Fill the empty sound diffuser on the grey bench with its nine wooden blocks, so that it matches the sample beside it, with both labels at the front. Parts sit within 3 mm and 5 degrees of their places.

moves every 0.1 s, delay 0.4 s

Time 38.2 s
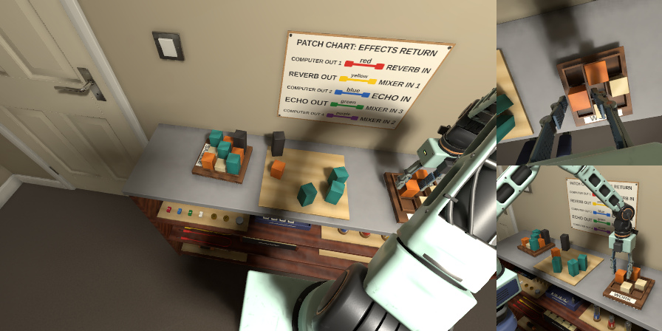C555 R632664350500600500600500490058e588535304

R455474510499505501500
R449487511499505500500
R447495511500505500500
R447500511500505501500
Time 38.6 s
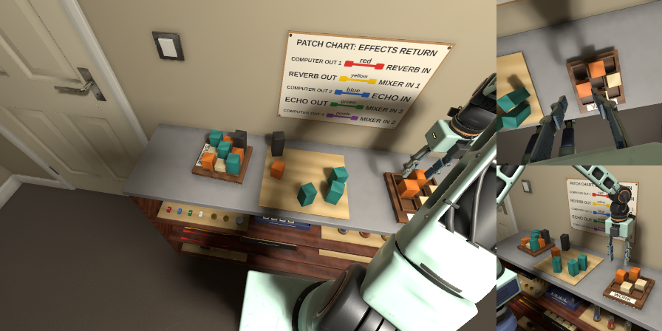C555 R627646351500600501599500490058e581526299

R446503512500505501500
R445504512499505500500
R445504511500505500500
R447503511500505501500
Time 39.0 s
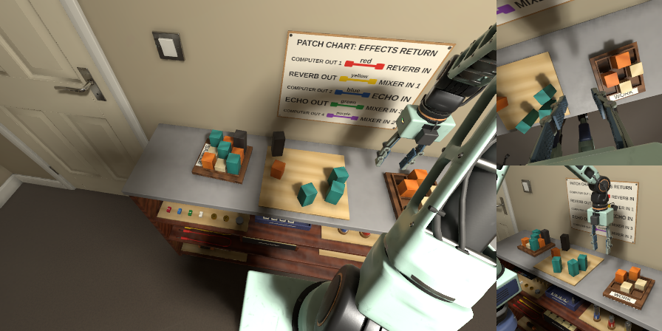C555 R605641355500600501598500482058e568518297

R446504511500505501500
R447504512500505501500
R446504511500505501500
R446504511500505500500
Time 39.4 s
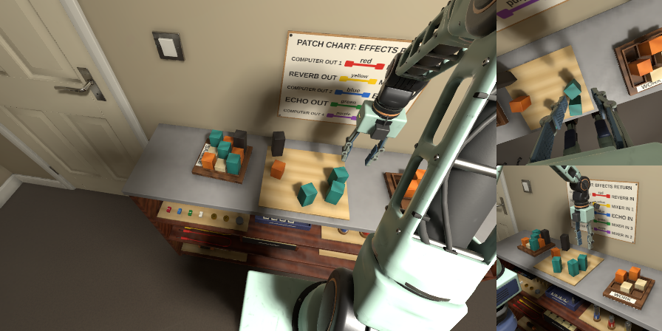C555 R580643360500600500597500474058e557515298

R445504511500505500500
R446505512500505501500
R448507511500505501500
R459509509501504500500
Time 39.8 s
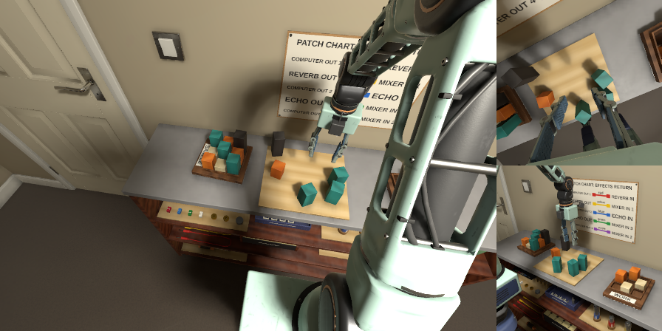C555 R556644364500600500594500466058e547515301

R469510506
R484506504500501501500
hold
hold
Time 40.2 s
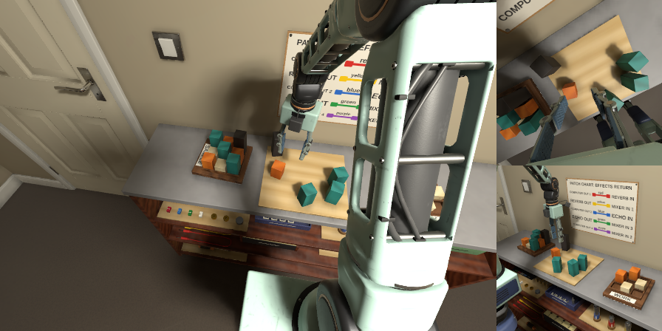C555 R533647369500600500591500459058e537517305

hold
R500512499
R501525499
R501536499
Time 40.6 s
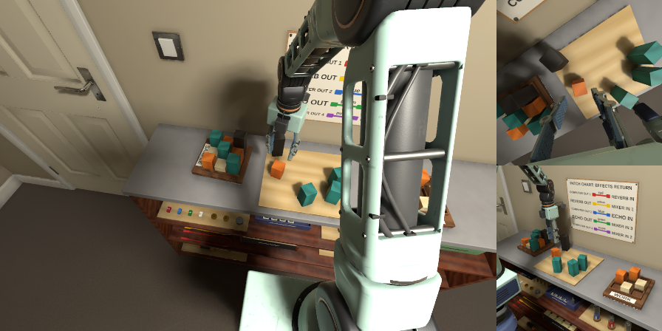C555 R527649370500600500591500458058e533520307

R500539500
R500530500
R500518500
R500507500
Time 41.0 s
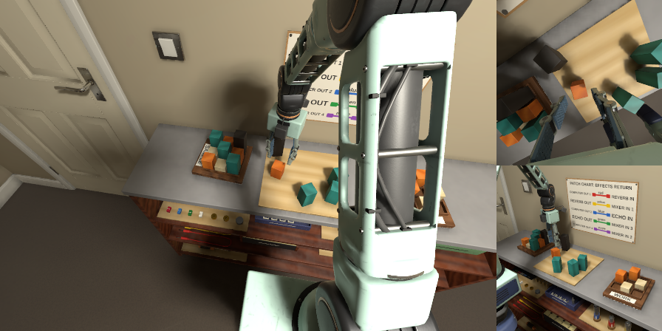C555 R528657370500600500591500458058e533522310

hold
hold
R500499500501500500460
R500499500501500500460
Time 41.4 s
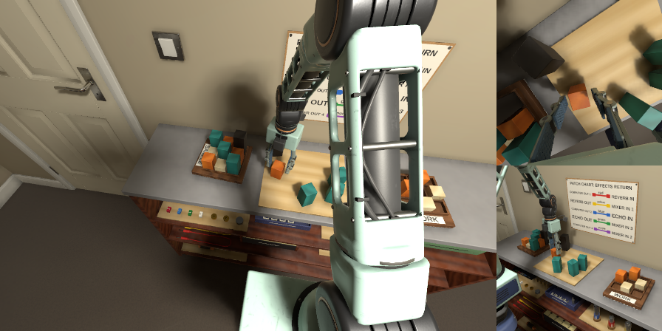C555 R528668370500600499591500458058e532529317

R500500500500500500460
R500500500500500500460
R500500500500500500460
hold
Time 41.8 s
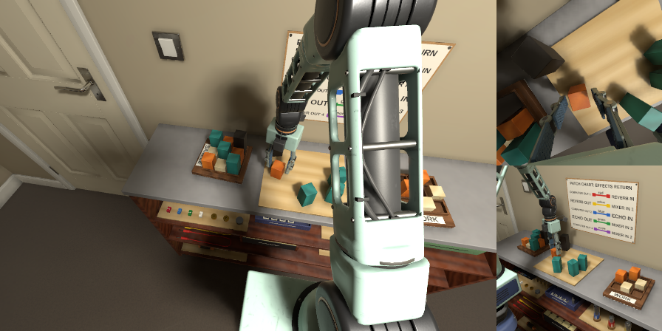C555 R528668370500600500591501458056e532529317

hold
hold
R500488500
R501474500
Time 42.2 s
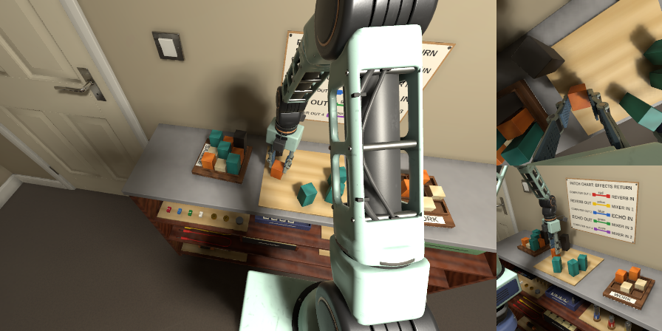C555 R528668370499600500591501458039e532528317

R509461497
R519456494499499500500
R533463490499498500500
R545473487499496500500
R552485486499496500500
